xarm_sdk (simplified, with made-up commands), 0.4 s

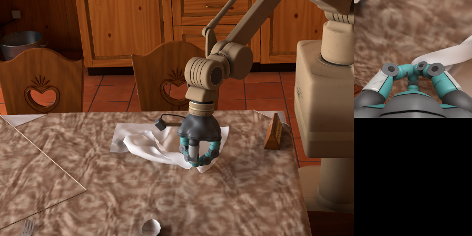R 497 630 829, 11 26 -96, -19 -94 -28, 1, tips 0 -9 112, 9 5 112, -10 6 112. Camera 424 1849 1603, 8 -88 -47, -100 -7 -5
arm.set_servo_cartesian([497.3, 630.5, 828.8, -163.8, -3.3, -12.1])
arm.set_gripper_position(4)
arm.move_thumb(0.0, -9.3, 112.0)
arm.move_index(9.3, 5.4, 111.6)
arm.move_middle(-10.4, 6.0, 111.8)

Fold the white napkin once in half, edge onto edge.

arm.set_servo_cartesian([442.9, 599.8, 843.6, -156.7, -1.3, -13.8])
arm.set_gripper_position(0)
arm.move_thumb(0.0, -1.9, 105.3)
arm.move_index(-2.5, -1.5, 99.1)
arm.move_middle(2.6, -2.0, 98.5)
